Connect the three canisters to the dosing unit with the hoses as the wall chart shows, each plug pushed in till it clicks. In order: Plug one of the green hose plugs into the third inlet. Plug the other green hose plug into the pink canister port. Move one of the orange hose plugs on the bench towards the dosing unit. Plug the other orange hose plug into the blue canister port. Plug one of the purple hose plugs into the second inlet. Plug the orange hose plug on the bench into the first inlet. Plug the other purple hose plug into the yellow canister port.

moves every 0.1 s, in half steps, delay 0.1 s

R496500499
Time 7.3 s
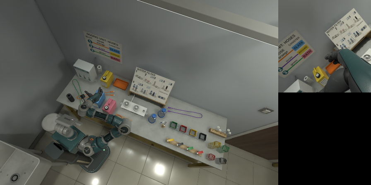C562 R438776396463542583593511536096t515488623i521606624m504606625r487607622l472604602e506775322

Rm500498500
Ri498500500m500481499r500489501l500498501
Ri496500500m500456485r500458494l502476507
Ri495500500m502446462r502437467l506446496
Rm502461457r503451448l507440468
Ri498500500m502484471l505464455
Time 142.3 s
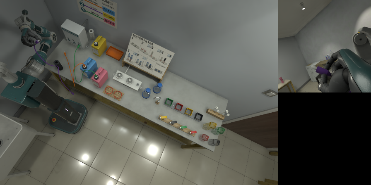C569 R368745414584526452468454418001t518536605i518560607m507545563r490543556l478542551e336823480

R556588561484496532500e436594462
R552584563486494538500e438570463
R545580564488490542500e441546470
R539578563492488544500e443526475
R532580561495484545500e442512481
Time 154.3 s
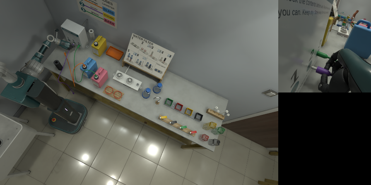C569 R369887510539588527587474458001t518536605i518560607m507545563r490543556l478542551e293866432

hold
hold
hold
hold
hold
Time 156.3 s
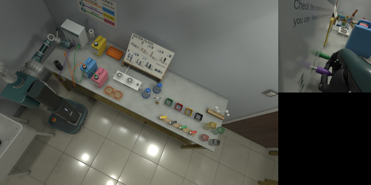C569 R370887513540587528586474457001t518536605i518560607m507545563r490543556l478542551e295865434

hold
hold
hold
hold
hold
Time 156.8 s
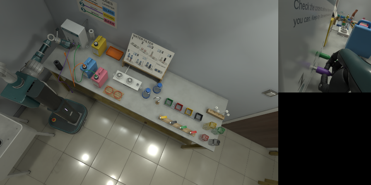C569 R370887513540587528586474457001t518536605i518560607m507545563r490543556l478542551e295865434

hold
hold
hold
hold
R503498502497502501500
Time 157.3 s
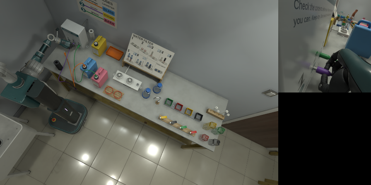C569 R370887513540587528586474457001t518536605i518560607m507545563r490543556l478542551e295865434

R504498505
R505498507497502501500
R508498511
R507498513500502500500
R507498513
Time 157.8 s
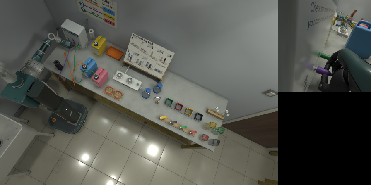C569 R371887514540588525586474456001t517536605i518560607m507545563r490543556l478542551e295864436

R507498516500502500500
R509498517
R510498519t504521487i505478486
R509500517499500502500
R505498512
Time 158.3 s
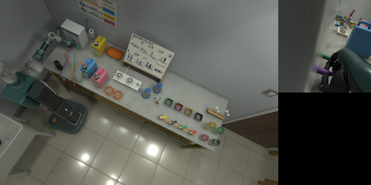C569 R372887516540588524585474454001t515537604i518560607m507545563r490543556l478542551e297864439

R505498512
hold
hold
hold
R503498506
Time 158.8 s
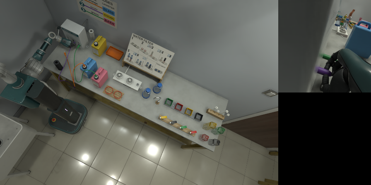C569 R372887516540588524585474454001t514537604i518561607m507545563r490543556l478542551e297863440

R501498503
R500498500
R499498497
hold
R500498500
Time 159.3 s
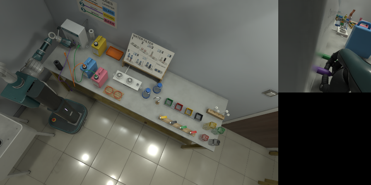C569 R372887515540588524585474454001t516537605i518560607m507545563r490543556l478542551e296863439

hold
hold
hold
R499498497
R498498495
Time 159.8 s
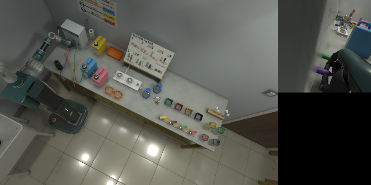C569 R372887515540588524585474454001t516537605i518560607m507545563r490543556l478542551e296863439

hold
R498498495
R500498496
Rt503517490i504483490
Rt501506497i501493497
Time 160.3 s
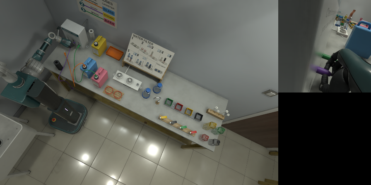C569 R371887515540588524585474455001t516536605i518560607m507545563r490543556l478542551e296863438

Rt500499500i500500501
Rt500499500i500501500
Rt500499500i500501499
R501500498t500498501i500501499
Rt500494500i500504499m500499502r500499501l500499501
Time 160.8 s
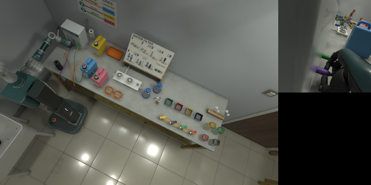C569 R371887515540588524585474455005t516534606i518563608m507545563r490543556l478542551e296863438

Rt500493500i499505499m500499505r500499502l500500503
Rt500495501i499504500m500498507r500498506l500499504
Rt501498501i500501501m500499507r500499504l501498506
Rm500500506r500498504
Rr500498503l501500502
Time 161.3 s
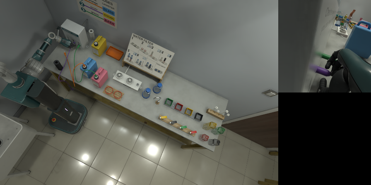C569 R371887515540588524585474455013t517527607i517568608m507543571r490541561l478540557e296863438

Rr500499503l500500502
hold
hold
Rr500501501l501499501
Rr500501501
Rr500501501
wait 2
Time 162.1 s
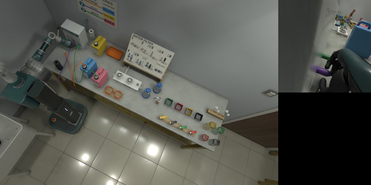C569 R371887515540588524585474455013t517527607i518567608m507544574r490540566l479539560e296863438

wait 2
R492486489
R483468477
R470442463
R464420453502500501500
R469402444503498511500e455472486
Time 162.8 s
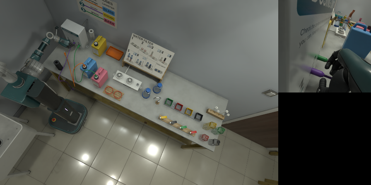C569 R367879510540588524585474455013t517527607i518567608m507544574r490540566l479539560e289861434

R485396441504496523500e454458504
R518414446506492538500e467446534
R547446457511490547500
R568484472515488552500
R572514481515486552500
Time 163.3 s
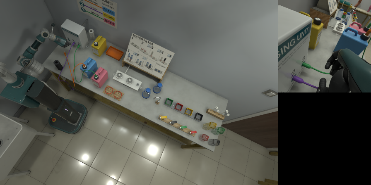C569 R368859498511594533591503459013t517527607i518567608m507544574r490540566l479539560e283848444

R571536487518484551500
R568550489520482546500
R554564484525476532500
R535574478528472516500
R499566472523470488500
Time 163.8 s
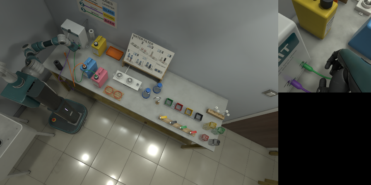C569 R383871496469582547588544481013t517527607i518567608m507544574r490540566l479539560e297842461

R466550467515474465500
R435532464507478451500e406566352
R422520464501482448500e401548328
R420512467500484454500e408508344
R430510470500488463500e415462382
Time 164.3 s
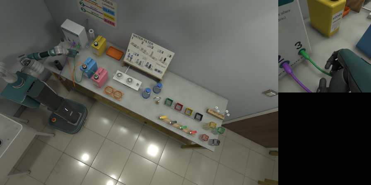C569 R371882488487586549599513504013t517527607i518567608m507544574r490540566l479539560e275853427

R450510479499492472500e433446426
R466512488499496481500e454450459
R483508493499498490500e477472483
Re490488497
hold
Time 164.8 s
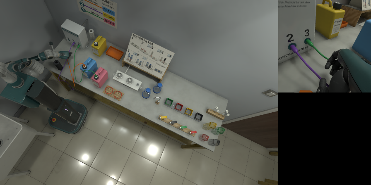C569 R361884484500588548599495509013t517527607i518567608m507544574r490540566l479539560e265844416

hold
R491502504e489474512
R480508512500502500500e478450522
R467516518500504500500e472428530
R462526520500506500500e474420534
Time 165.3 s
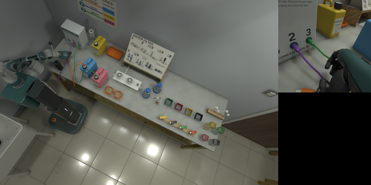C569 R358885486501588547600495508013t517527607i518567608m507544574r490540566l479539560e261835419

R464538519500506500500e483426539
R471546516500506500500e494442540
R482546508e502474529
R489540503e504498514
R498532499e504518500
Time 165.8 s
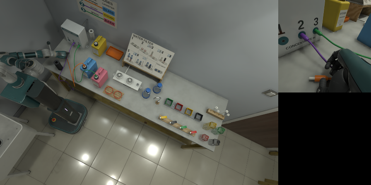C569 R351896490503588547600495504013t517527607i518567608m507544574r490540566l479539560e260824426

R499524497e506522497
R499514497i499499499e504514497
Re502504501
hold
Rr500500501
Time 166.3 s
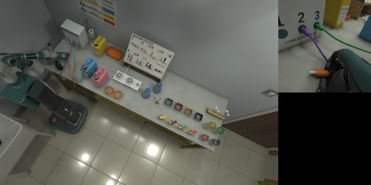C569 R351899490503588547600494504013t517527607i517568608m507544574r490540566l479539560e260827426

Rl500501499
hold
R499504497
Rt500502500i500498500
R499502497t500504500i500495500
Rt500503500i500498500l500499500
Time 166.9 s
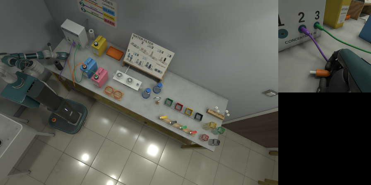C569 R351899490503588547600494504011t517529607i517566608m507544574r490540566l479540559e260826426

Rt501504498i501496498r500500499
Rt500498500i500499500r500500499
Rt500499499i500498499
R499502497t501509496i502489495m500500498r500500498l500501499
Rt500500501i500499500m500500501r500500501l500500501
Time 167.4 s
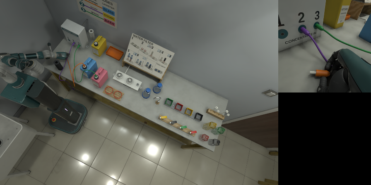C569 R351899490503588547600494504006t518532605i518562606m507544573r490540565l479539559e260827426

Rt500503500i500497500m499500500r500501500l501500500
Rt501508497i501491497m500500498r500501498l501500498
Rt501512495i502488495r500500497
Rt501509496i502489495m500500497r500500497l501500497
Rt500506498i501492497m500500497r500500497
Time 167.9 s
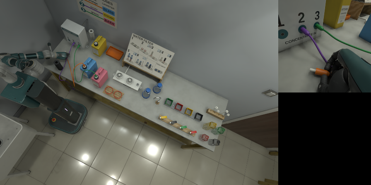C569 R351899490503588547600494504003t518535605i518562607m506544571r490540563l479539557e260827425

Rt500503499i501494498m500500497l500500498
Rt500504498m500500497r500500497l500500498
Rt501511494i503487494m500500497l500501498
Rt502519488i504480488r500501498
Rt502522486i504478486m500501498r500501498l500501498
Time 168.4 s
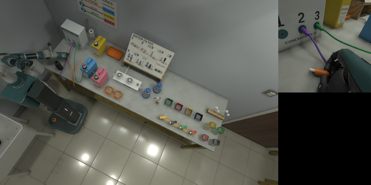C569 R351899490503588547600494504002t519535606i519561608m506544566r490540559l479540554e260827425

Rm500501498r500501498
Rt502522486i504478485m500501498r500501498l500501498
Rr500501498
Rt502522485m500500499
hold
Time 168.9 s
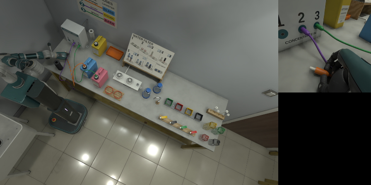C569 R351899490503588547600494504002t518535606i518561608m506545563r490542557l478541551e260827425

R499502497
R496498503499504502500
R492492510499508502500e499460531
R488490521500514500500e505428557
R485488531502520501500e517394585
R484494537502518501500
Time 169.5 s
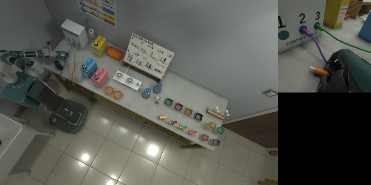C569 R349898493505588546600494499002t518535606i518561608m506545563r490542556l478541551e260819431

R484504537500512500500
R488510525
R491508516
R494504506
R497502501
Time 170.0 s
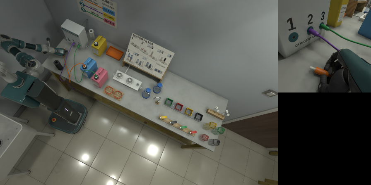C569 R346899501509588546599494490002t518535607i518561608m506545563r490542556l478541551e269799450

hold
hold
hold
Rt502521486i504479487r500501499
Rt501510495i502490495r500501500
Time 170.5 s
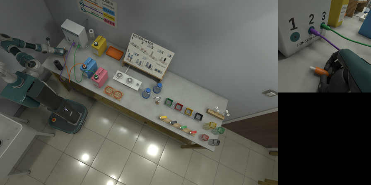C569 R345899501510588546599494490002t518535607i518561608m506545563r490542556l478541551e269799450

Rt500499500i500499500r500499500
Ri500501500r500499500
Rt500498500i499502500
Rt500497500i500503500
Rt500497500i500503500
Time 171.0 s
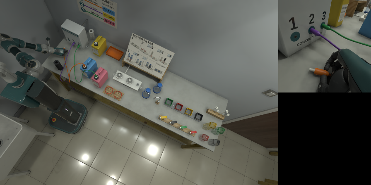C569 R345899501509588546599495490005t518534606i518563608m506545563r490542556l478541551e269799450

Ri500502500
Rt499498500i499500500m500499504r500499502l500499503
R502500497m500499507r500499506
R502502497m500499507r500500505l501498504
Rm500500506r500500503l501499504
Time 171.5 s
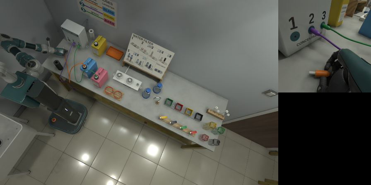C569 R345900501509588546599495490008t518530606i518564608m506544569r490541560l478540554e269799450

R501504498t500501500i500499500m500500505r500500505l501499505
Rt500505500i501495500
Rr500500503
Rt500501500i500498499
Rt501509495i502489494m500500498r500500499l500500499
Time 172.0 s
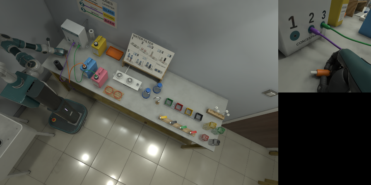C569 R345900501509588546599494490005t518533606i518562609m507543574r490540565l479539559e269799450

Rt502518490i504481488m500500497r500500497l500500497
Rt503523486i505478485m500500497l501500497
Rm500500497r500500497l501501497
R499502497i504480487m500500497r500500497
Rt502522486m500500497l500500498
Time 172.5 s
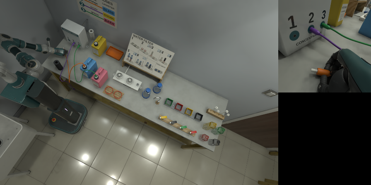C569 R346900501510589546599494490001t519535606i518559606m507543570r490540562l479540556e269800450

Rt502522486m500500497r500500497l500500498
hold
Ri504479487m500500497r500501497l500501498
hold
R503498495502498501500t502522485m500500497r500501498l500501498
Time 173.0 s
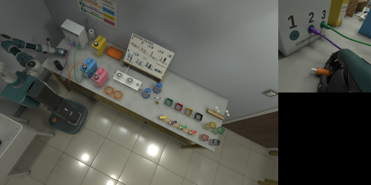C569 R345900501510588546599494490001t519535606i519560607m507543566r490541559l479540553e269800450

R507492488502494501500
R512482475502488501500t501521487i504480488m500501498r499501498l500501499
R518472460502482501500t501517490i503483491l500501499
R518462460498480503500t500512493i502487494m500501498r500501498l500501499e469608391
R516448470495488509500t500511494i501488494m500501499r500501499e490538456
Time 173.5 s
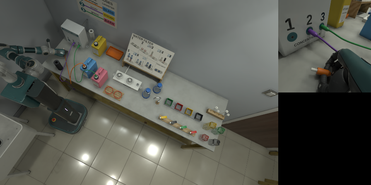C569 R348896495504588547600495500002t519535606i519560608m507544563r490542556l478542551e259822428

R516452493490504513500t501514492i503486492e502454533
R511472513484520516500t500511494i502489494e522386597
R507490524481528517500t500512494i502488494e547350626
R503498527483528514500m500500501
R502498526486524508500t500511494i502489494
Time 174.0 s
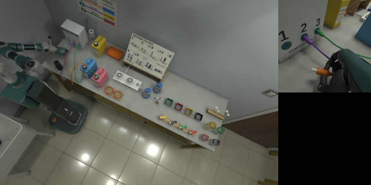C569 R350889496497593538599506491003t518535606i518560608m507545562r490543555l478542550e264804442

R503498524485522506500e511526517
R506494526486526497500t501511494
R504490539490530485500t501512493i503488493r500500501
R503486545498530471500t501515492i503486492l500500501
R504486539506522464500t501517490i503484490
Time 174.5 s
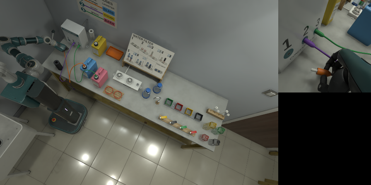C569 R351888505508596526594502465003t518535606i520560608m507545563r490543556l478542550e267812446

R502490529512512466500t502519489i501482489
R504502518512504475500
R506510510508500486500t502514492i502486492m500500499r500501499l500500499
Rt502511495i502489495
hold
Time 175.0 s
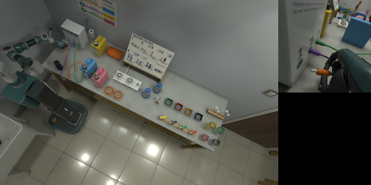C569 R353887511532590531589483457002t517535606i523559608m507545562r490543556l478542551e268827441

R499498497i497489494l501500500
hold
hold
hold
R503498504500510504500
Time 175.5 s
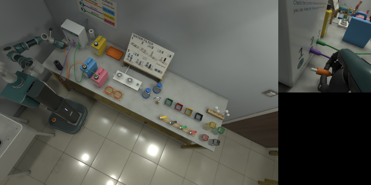C569 R353887511531590531589483458003t518534606i518560608m507545562r490544555l478542550e268827441

R504498509500522509500
R506498517499530511500
R508498518498530512500
R510496519499522511500
R509496517
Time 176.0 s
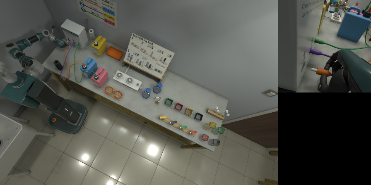C569 R354887515530592524580490440003t518534606i518560608m507545562r490544555l478542550e274824451

R507498508
hold
hold
hold
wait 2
R501498498496500503500
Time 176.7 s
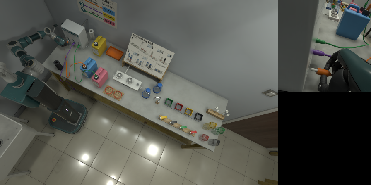C569 R355887517529593523579491439003t518534606i518560608m507545562r490544555l478542550e276823453

R503498502487500507500
R506498506482500508500
R508500507487500507500
R504500505
R504498505
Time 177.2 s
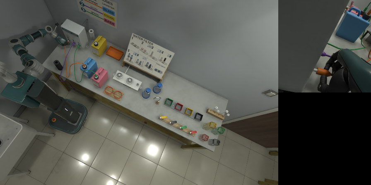C569 R356888518525596514579488440003t518534606i518560608m507545562r490544555l478542550e280821458

R504498505
R506498506
R504498505t501512494m500500501
R504498505t502515492i503486492
Rt503517490i504484490
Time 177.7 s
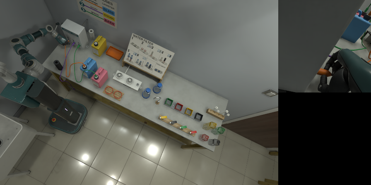C569 R356888519524596514579489440003t518535606i518560608m507545562r490544555l478542550e281822459

Rt503519488i504482488
Rt503521487i504480487
Rt504522485i505478485
Rt504522486
R503496504497500501500
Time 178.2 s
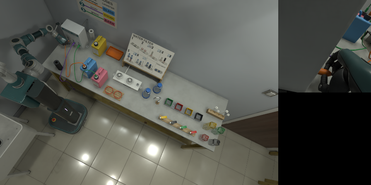C569 R356888519524596514579489440002t518536605i518560607m507545563r490544555l478542550e281822459

R506496506497502501500
R509496509
R508498511
R507498513
R509498517500502500500
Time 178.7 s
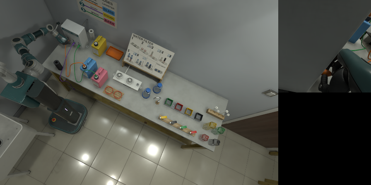C569 R357887521524596512579488439001t517536605i518560607m507545563r490544555l478542550e283822461

R511498517
R512496516
R510496515
R508498511500500500500
R508498511
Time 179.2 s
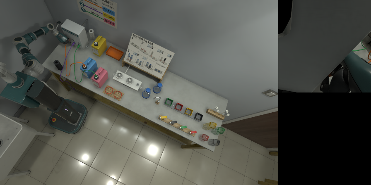C569 R358887523524596512578488438001t514537604i518560608m507545563r490544555l478542550e286822463

hold
hold
R506498506
R503498502
R503498499
R503498499
